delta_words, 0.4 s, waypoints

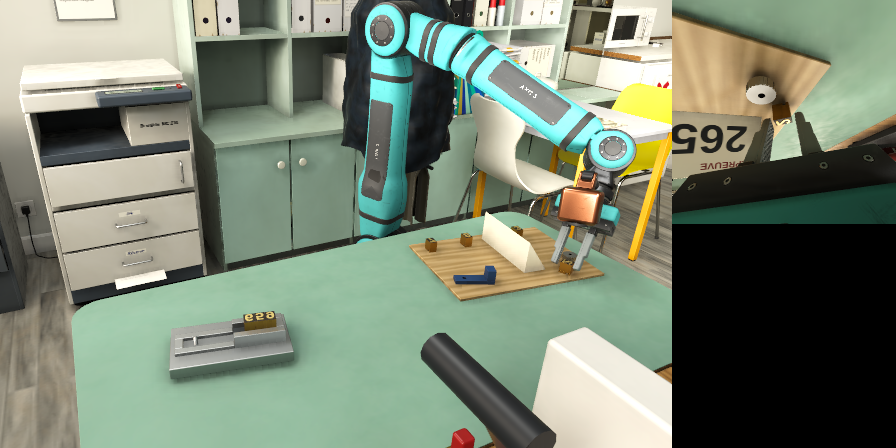R 456 500 901, -37 83 -43, 76 0 -65, 31. Camera 1353, 1 43 90, 100 -1 0

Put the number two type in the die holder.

R down 1 close 19
